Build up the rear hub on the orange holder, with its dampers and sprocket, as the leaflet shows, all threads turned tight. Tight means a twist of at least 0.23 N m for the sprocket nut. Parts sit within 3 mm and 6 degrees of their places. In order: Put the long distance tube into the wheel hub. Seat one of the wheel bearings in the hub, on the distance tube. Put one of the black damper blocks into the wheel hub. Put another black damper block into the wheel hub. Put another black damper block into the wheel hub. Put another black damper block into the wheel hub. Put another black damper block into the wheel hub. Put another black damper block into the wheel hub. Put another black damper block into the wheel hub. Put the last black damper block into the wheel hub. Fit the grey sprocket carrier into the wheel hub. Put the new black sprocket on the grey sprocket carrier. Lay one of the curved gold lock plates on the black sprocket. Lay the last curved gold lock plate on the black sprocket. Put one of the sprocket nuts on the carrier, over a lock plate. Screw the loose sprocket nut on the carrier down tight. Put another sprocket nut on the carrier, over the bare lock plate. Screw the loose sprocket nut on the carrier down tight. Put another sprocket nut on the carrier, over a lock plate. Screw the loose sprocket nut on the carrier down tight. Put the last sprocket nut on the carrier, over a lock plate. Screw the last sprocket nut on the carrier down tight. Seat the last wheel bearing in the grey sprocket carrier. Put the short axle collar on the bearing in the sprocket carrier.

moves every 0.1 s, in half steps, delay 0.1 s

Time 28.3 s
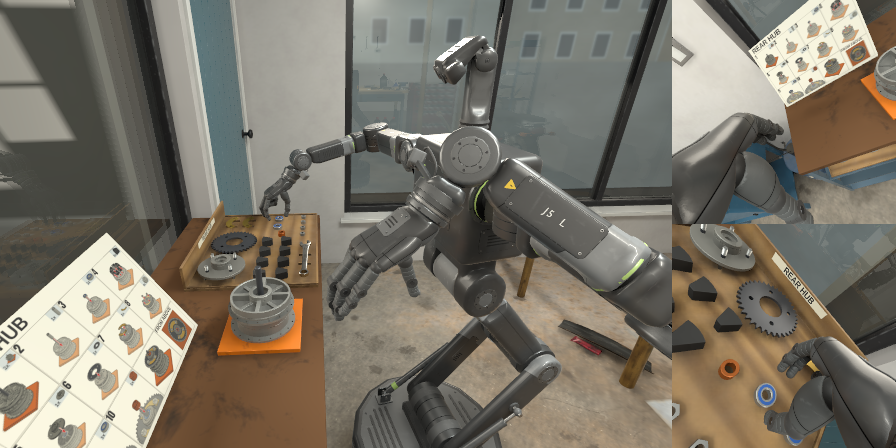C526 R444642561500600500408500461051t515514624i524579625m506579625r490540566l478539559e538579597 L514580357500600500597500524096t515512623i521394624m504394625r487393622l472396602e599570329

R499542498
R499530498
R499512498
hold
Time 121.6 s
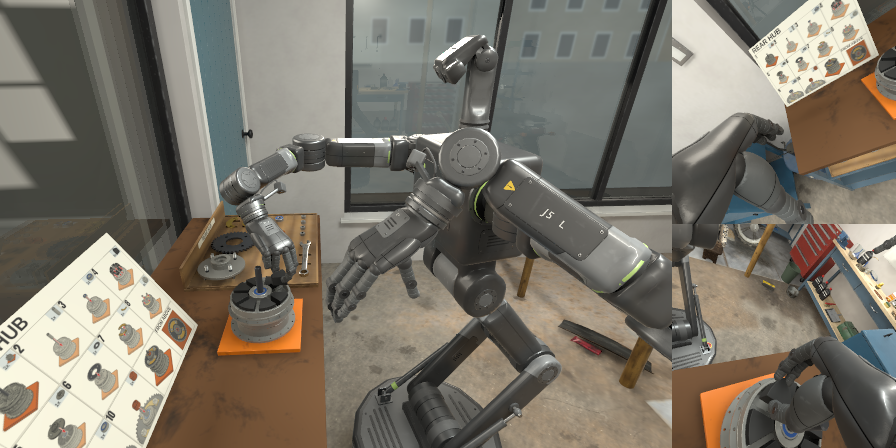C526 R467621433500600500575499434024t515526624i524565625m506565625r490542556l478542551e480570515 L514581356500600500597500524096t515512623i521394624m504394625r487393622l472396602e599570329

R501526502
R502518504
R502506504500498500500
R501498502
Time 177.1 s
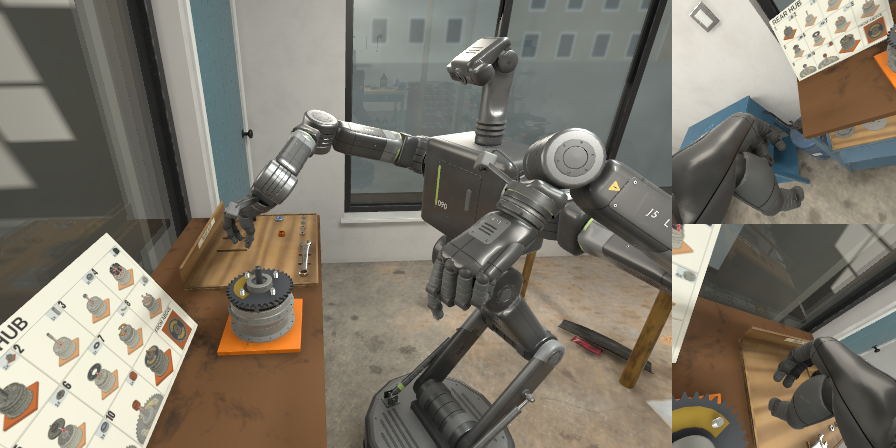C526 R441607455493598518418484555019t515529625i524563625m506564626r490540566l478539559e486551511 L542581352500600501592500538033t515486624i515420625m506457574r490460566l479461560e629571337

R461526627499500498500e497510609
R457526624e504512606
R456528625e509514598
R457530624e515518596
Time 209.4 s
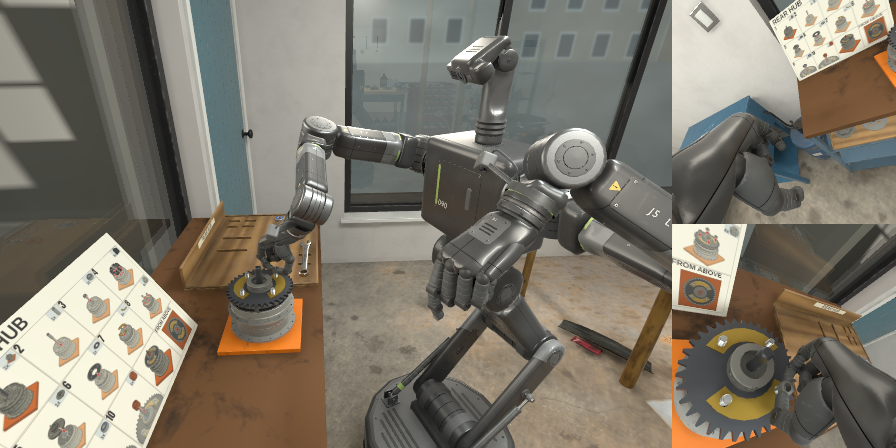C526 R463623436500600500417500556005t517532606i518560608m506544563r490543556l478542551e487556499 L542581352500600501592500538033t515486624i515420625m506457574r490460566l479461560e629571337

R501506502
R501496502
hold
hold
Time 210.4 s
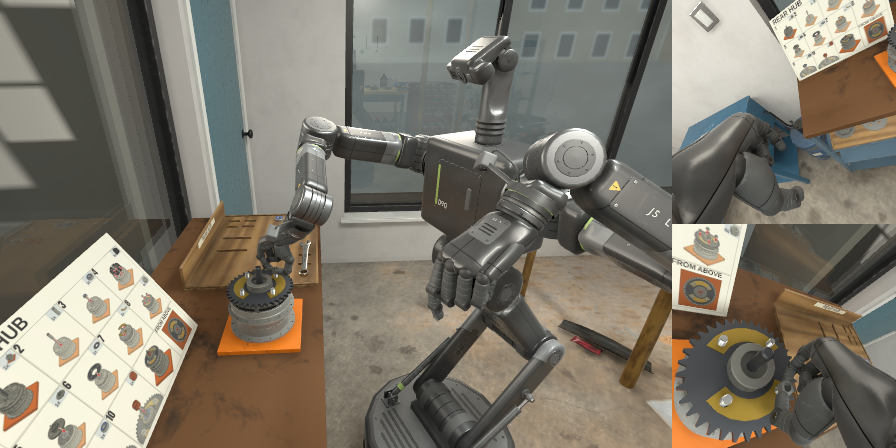C526 R463623436500600500417500556005t517532606i518560608m506544563r490543556l478542551e487556499 L542581352500600501592500538033t515486624i515420625m506457574r490460566l479461560e629571337

R501496502
hold
R499500503
R499502503
R500504504
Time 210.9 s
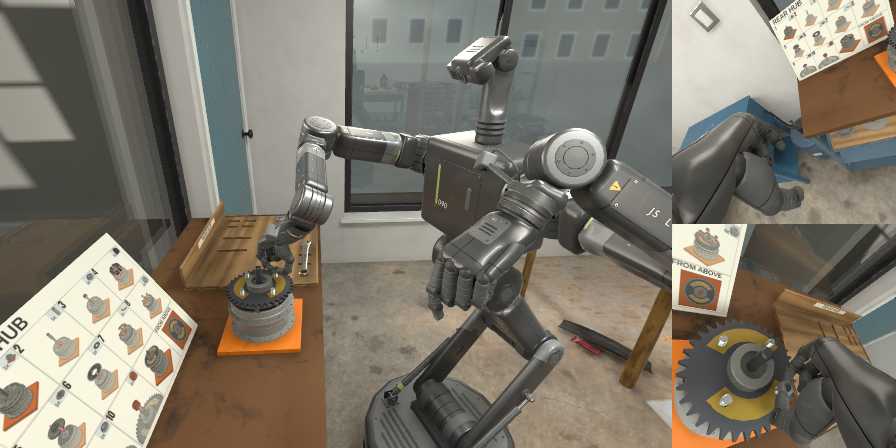C526 R463623436500600500417500556005t517532606i518560608m506544563r490543556l478542551e487556499 L542581352500600501592500538033t515486624i515420625m506457574r490460566l479461560e629571337

R501504502
R501504502
R501504502
R502504504
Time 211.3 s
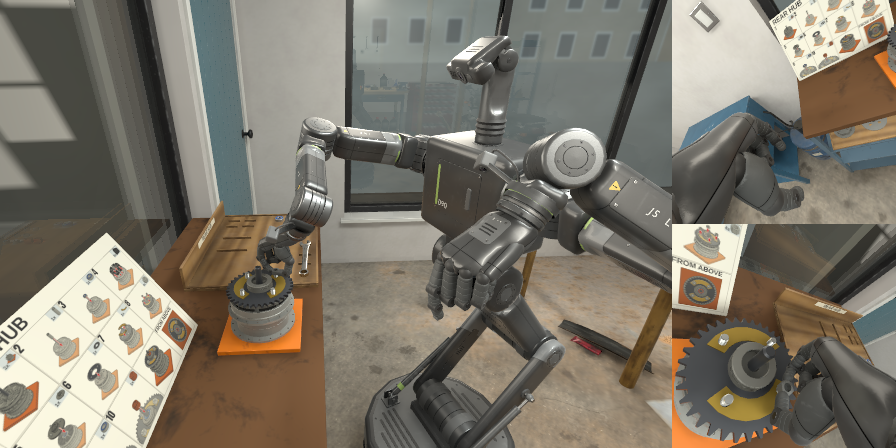C526 R463624436500600500417500556005t517532606i518560608m506544563r490543556l478542551e487557499 L542581352500600501592500538033t515486624i515420625m506457574r490460566l479461560e629571337

hold
R502502504
hold
R501498502
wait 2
R502498504
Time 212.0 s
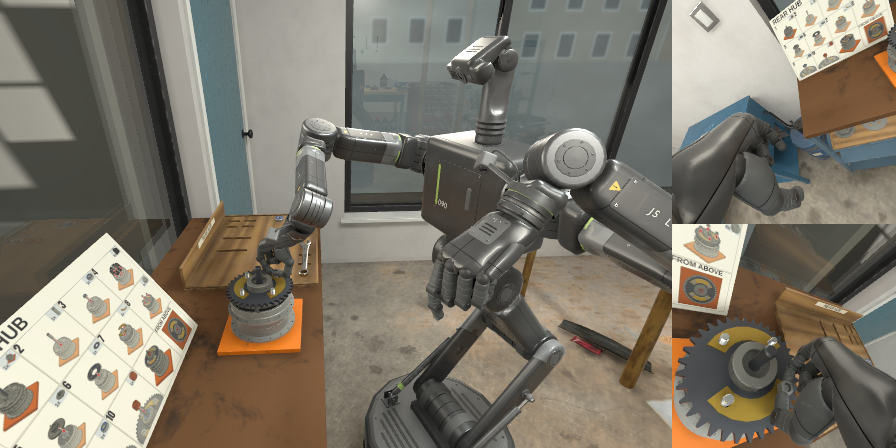C526 R463625436500600500417500556005t517532606i518560608m506544563r490543556l478542551e487557499 L542581352500600501592500538033t515486624i515420625m506457574r490460566l479461560e629571337

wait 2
R502498504500522500500
R502498504498542501500
R502498504500554500500
R502498504500554500500
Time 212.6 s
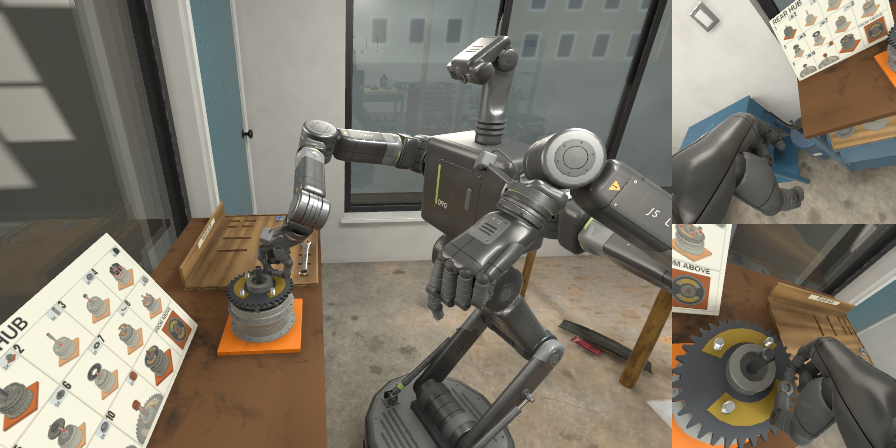C526 R463625436500600500429500570005t517532606i518560608m506544563r490543556l478542551e487559494 L542581352500600501592500538033t515486624i515420625m506457574r490460566l479461560e629571337

R502498504500556500500e512508462
R502498504500552500500e516494461
R502498504500534500500
hold
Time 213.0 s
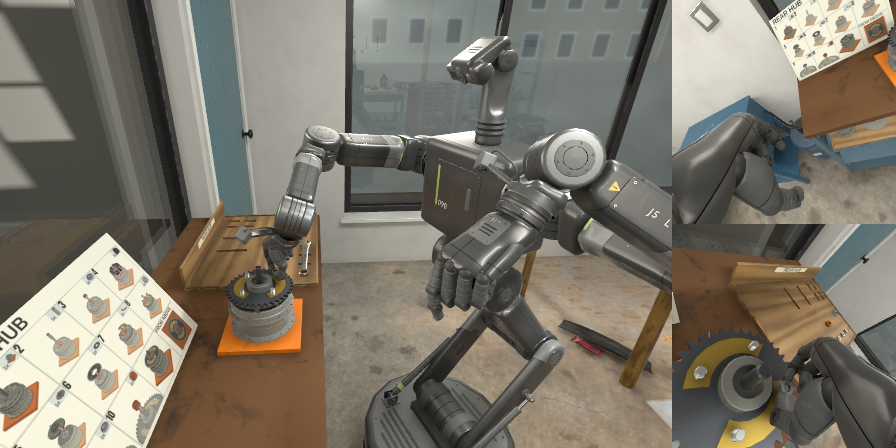C526 R463625436500600500458500591005t517532607i518560608m506544563r490543556l478542551e490560487 L542581352500600501592500538033t515486624i515420625m506457574r490460566l479461560e629571337

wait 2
Rt499503498i501495497
Rt500501499i501498499
Rt500499500i500501500
Rt500498500
Rt500498500i500502500
Rt500497500i500503500
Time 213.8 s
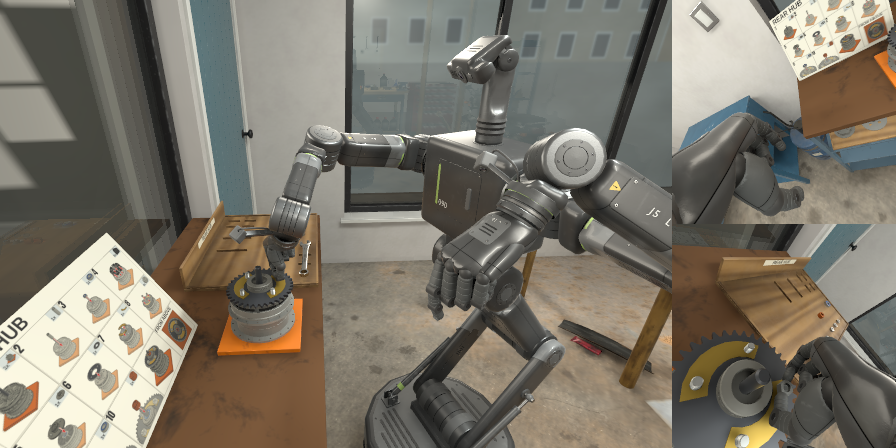C526 R464625436500600500461500592008t518530607i518561608m506544563r490543556l478542551e490560487 L542581352500600501592500538033t515486624i515420625m506457574r490460566l479461560e629571337

Ri499503500
Rt499498500
Rt499500500i500502500m500499505r500499502l500500502
Rt500501500i500501500m500498507r500498506l501498505
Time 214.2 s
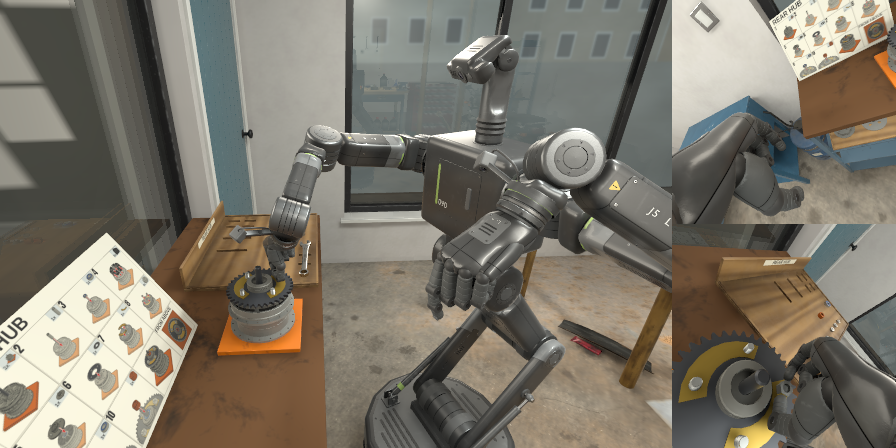C526 R463625436500600500461500592012t517528607i518564608m506544563r490543556l478542551e490560487 L542581352500600501592500538033t515486624i515420625m506457574r490460566l479461560e629571337

R503498505498498501500m500499507r500499504l500499503
R514498515498484501500m500500506l501498505
R522496527500468500500m500501504r500500502
R506496526500460500500
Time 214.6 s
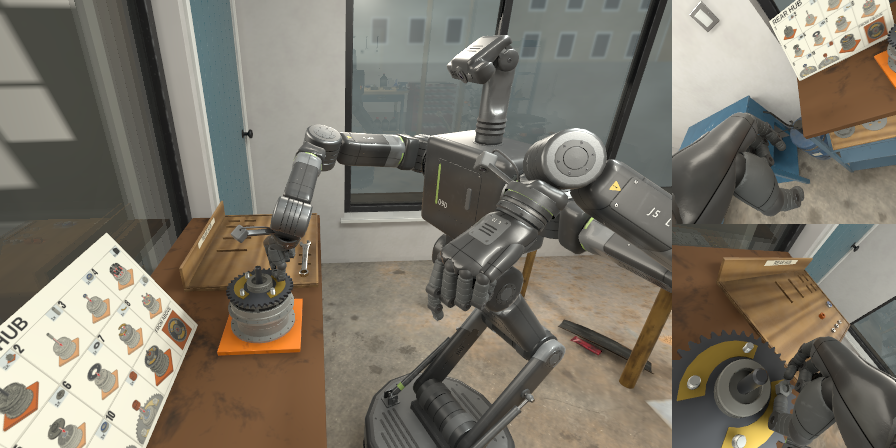C526 R465625438500600500455500589011t517528607i518565608m506543572r490541561l478540557e488558492 L542581351500600501592500538033t515486624i515420625m506457574r490460566l479461560e629571337

R479496517500460500500r500500502l500500502
R467498496500458500500m500500501r500500502e498486519
R468500480500460500500r500500502e502490499
R481500467498474501500r500500502
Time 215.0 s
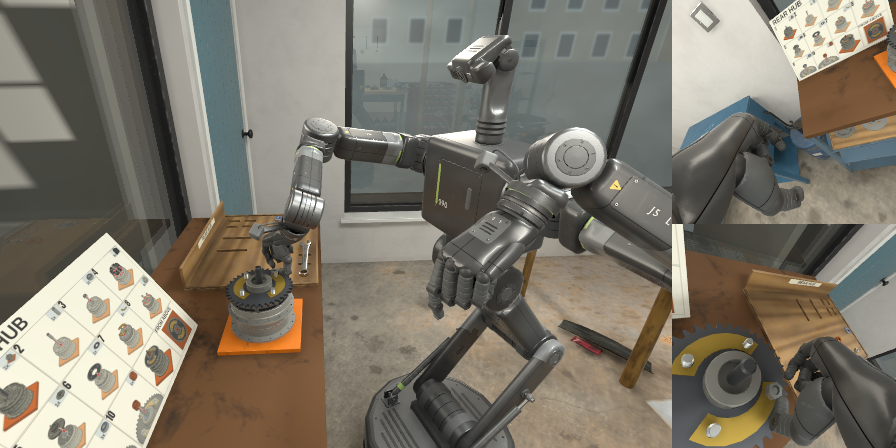C526 R463624439500600500431500572012t513528607i518565608m506543574r490541564l478539559e488556496 L543581352499600501592500538033t515486624i515420625m506457574r490460566l479461560e629571337

R495498464t506501498
R515500472t505502498r500499501
R531500487500500500500t501501499r500499501
R539498507t499500500
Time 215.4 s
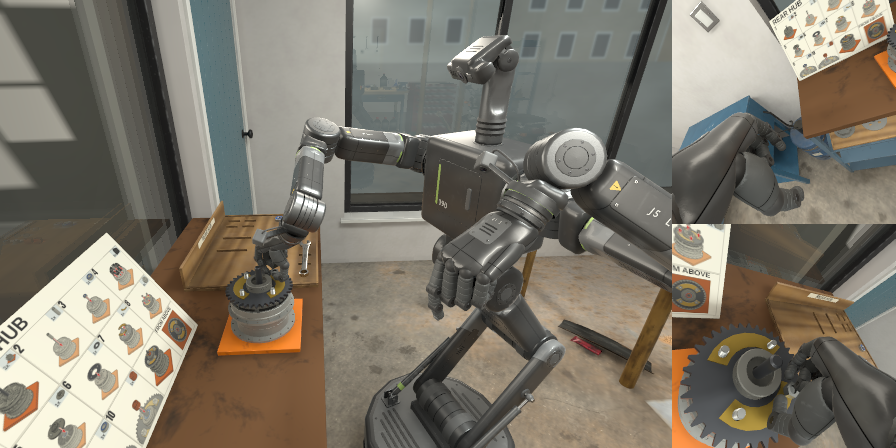C526 R463625433500600499425500567011t519528606i518566608m506543574r490541565l478539559e489556493 L542581351500600501592500538033t515486624i515420625m506457574r490460566l479461560e629571337

R535498525
R526500538
R505498540i500494498
R479498530i500496498
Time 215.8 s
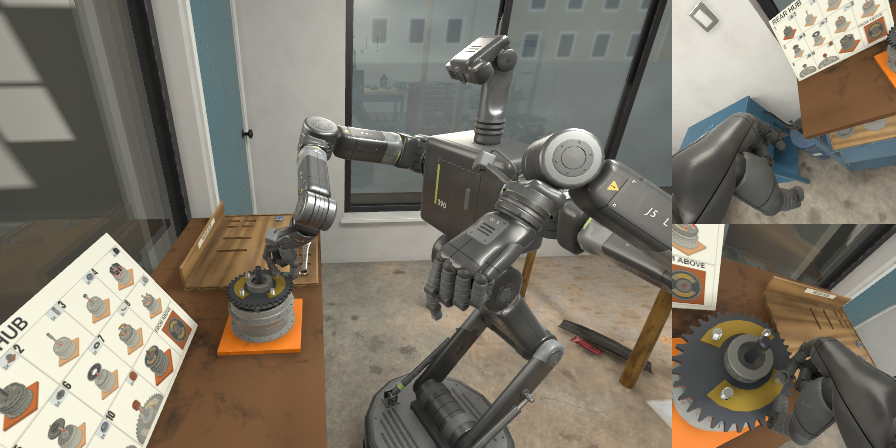C526 R468625438500600499425500566012t518528606i517566608m506543574r490540566l478539559e487555498 L542581352500600501592500538033t515486624i515420625m506457574r490460566l479461560e629571337

R463500516i500499500
R462500497i500501500e502502490
R470500481e507498474
R484498468e511500463
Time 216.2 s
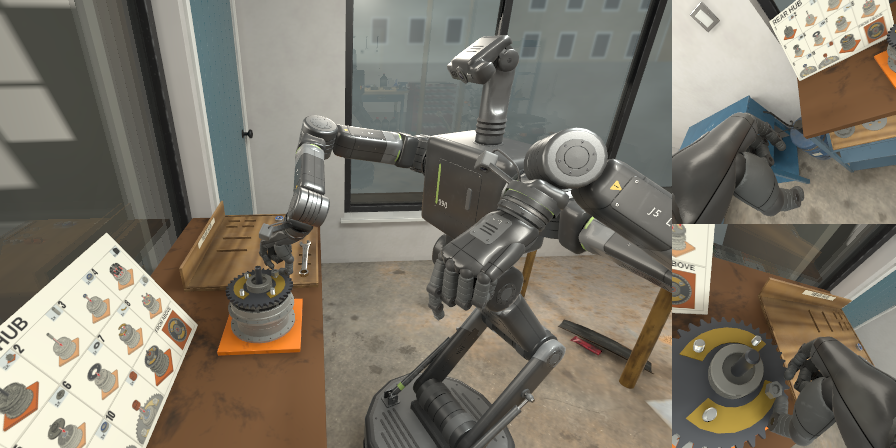C526 R463625439501600500425501566012t513527607i518565607m506543574r490540566l478539559e487555498 L542581352500600501592500538033t515486624i515420625m506457574r490460566l479461560e629571337

R495498462t506502499e511506459
R515500472t504502499
R532498488t501501500
R538498510
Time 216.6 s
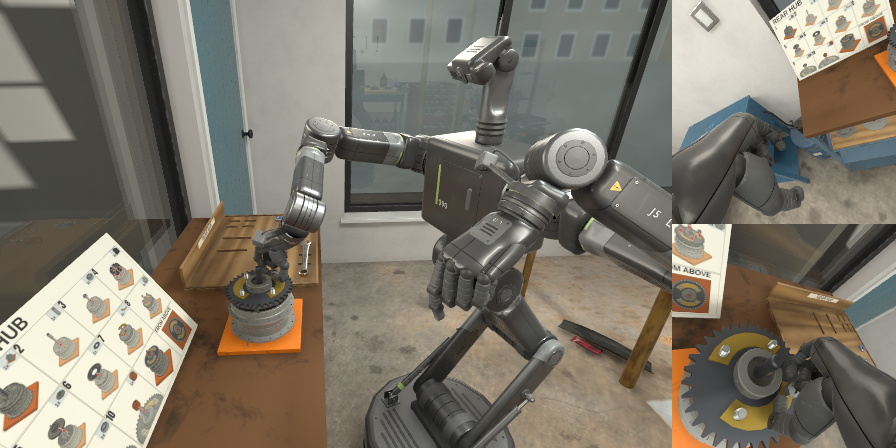C526 R463625433500600500425500566011t519529606i518566607m506543574r490540566l478539559e489556492 L542581351500600501592500538033t515486624i515420625m506457574r490460566l479461560e629571337

R536498527t499500500i500499500
R525500537i500495499
R505498538i500494499
R479498529
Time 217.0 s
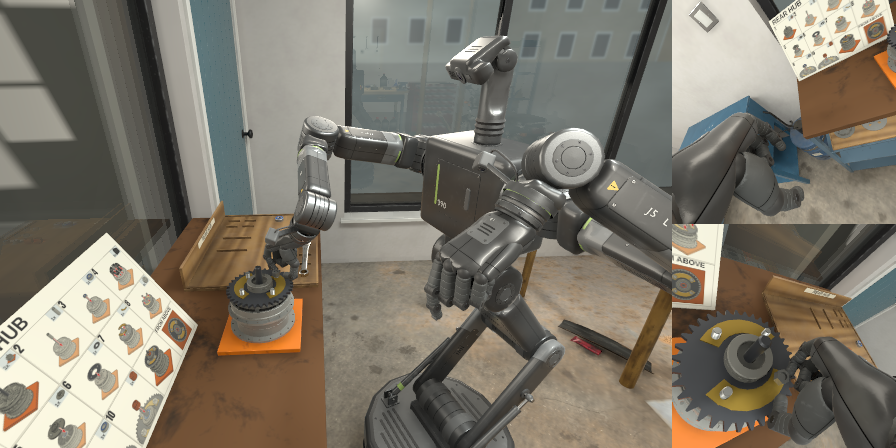C526 R468625438500600499425500566011t518529606i518566608m506543574r490540566l478539559e487555498 L542581352499600501592500538033t515486624i515420625m506457574r490460566l479461560e629571337

R464500518i500499500
R462500497i500501500
R470500481
R484498468
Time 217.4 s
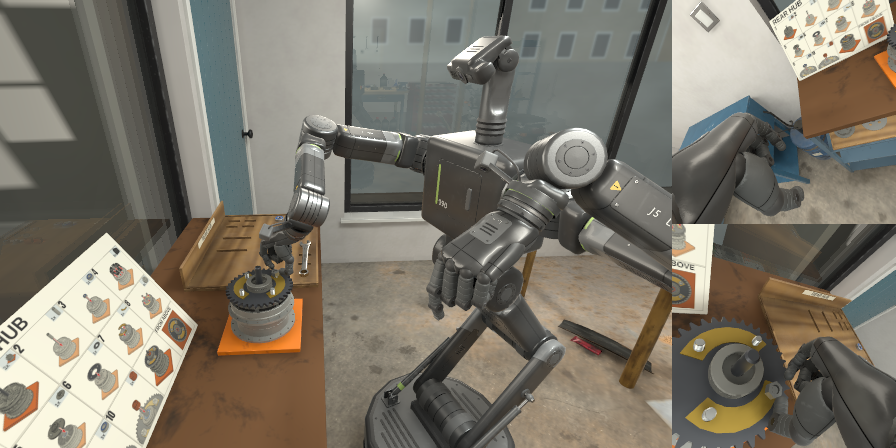C526 R463625439501600500425501566012t513528607i518565608m506543574r490540566l478539559e487556498 L542581352500600501592500538033t515486624i515420625m506457574r490460566l479461560e629571337

R495498464t506501499e512500461
R513498473
R531498487
R539498507t499500500
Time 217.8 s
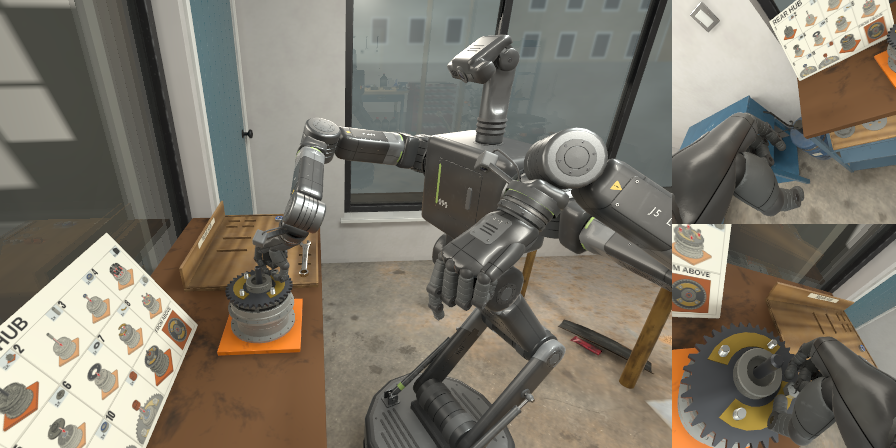C526 R462625433500600500425500566011t518528606i518565608m506543574r490540566l478539559e489556493 L542581351500600501592500538033t515486624i515420625m506457574r490460566l479461560e629570337

R537498524
R526500538i500495499
R505498538i500493499
R479498530i500496499
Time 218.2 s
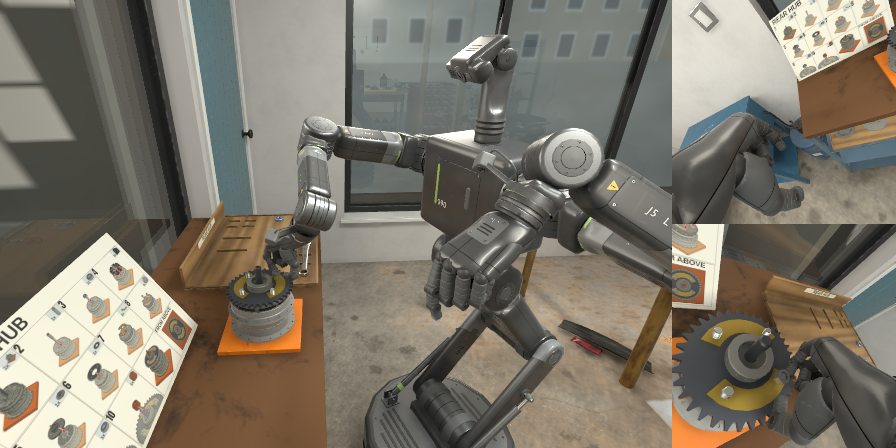C526 R468625438500600499425500566012t517528606i518566608m506543574r490540566l478539559e487555498 L542581352500600501592500538033t515486624i515420625m506457574r490460566l479461560e630570337

R464500518i500499500
R462500497i500501500
R470498479
R484498468
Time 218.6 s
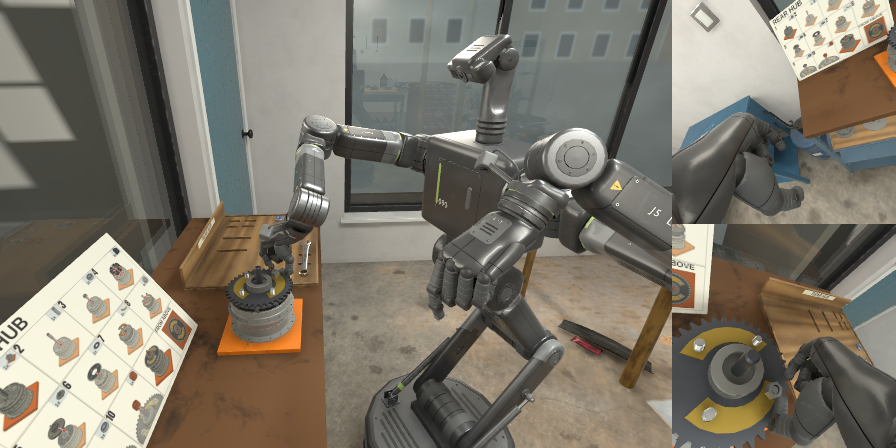C526 R462625439501600500425501566012t514527607i518565608m506543574r490540566l478539559e487556498 L542581352500600501592500538033t515486624i515420625m506457574r490460566l479461560e630570337

R497498463t505502499e512502461
R516500474t505502498e511496468
R533500486t502501499
R538496508t499500500
